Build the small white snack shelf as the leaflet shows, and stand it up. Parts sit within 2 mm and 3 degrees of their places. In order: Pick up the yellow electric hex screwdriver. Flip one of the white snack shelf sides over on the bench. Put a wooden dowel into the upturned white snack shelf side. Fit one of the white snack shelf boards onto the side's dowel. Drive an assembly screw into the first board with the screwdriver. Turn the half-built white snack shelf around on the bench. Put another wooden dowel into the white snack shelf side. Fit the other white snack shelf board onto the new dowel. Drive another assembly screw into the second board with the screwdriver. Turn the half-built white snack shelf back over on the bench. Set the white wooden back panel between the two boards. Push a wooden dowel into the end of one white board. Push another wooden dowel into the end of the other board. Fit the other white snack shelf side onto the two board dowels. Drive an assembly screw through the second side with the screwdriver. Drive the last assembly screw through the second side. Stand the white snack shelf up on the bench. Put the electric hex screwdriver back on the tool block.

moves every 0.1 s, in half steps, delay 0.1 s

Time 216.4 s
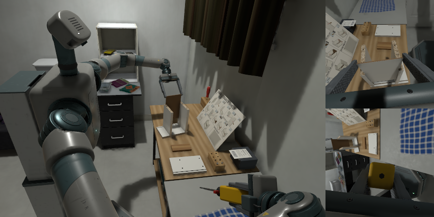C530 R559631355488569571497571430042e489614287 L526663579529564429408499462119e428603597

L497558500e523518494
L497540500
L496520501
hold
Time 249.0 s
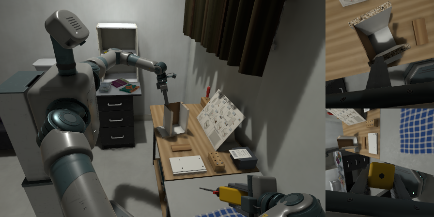C530 R558631354488569571497571430042e490614287 L514672569522598503508501400000e420599598

L497546500
L497548500
R501498504 L501502504500500500500
L498500501498500501500
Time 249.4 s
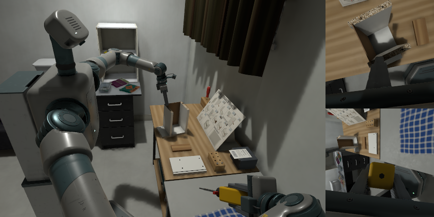C530 R558631354488569571497571430042e490614287 L514673569522597503508501400000e420599598

hold
L497500500498500501500
hold
hold
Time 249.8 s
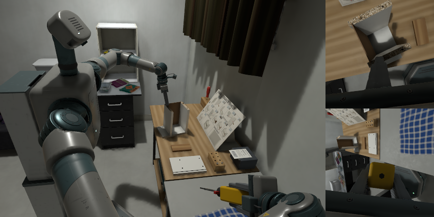C530 R559631355488569571497571430042e489614287 L514673569521598502508500400000e420599598

L494500499498500501500
hold
hold
L497498500
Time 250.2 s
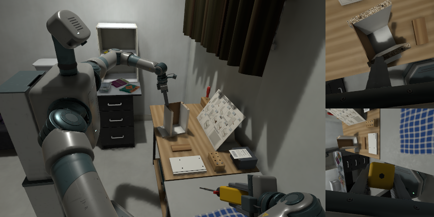C530 R559631355488569571497571430042e489614287 L514673569521598501508500400000e420599598

hold
hold
L504472492502504499500
L512448479504512495500
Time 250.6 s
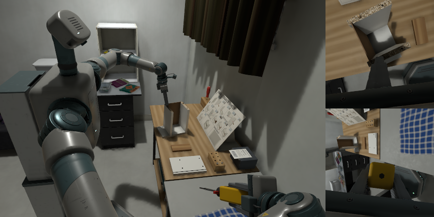C530 R559631355488569571497571430042e489614287 L514673569521598501508500400000e420599598

R497496500 L534450447505528487500
L553474416508542480500
L567504397508552477500
L570522392507554475500
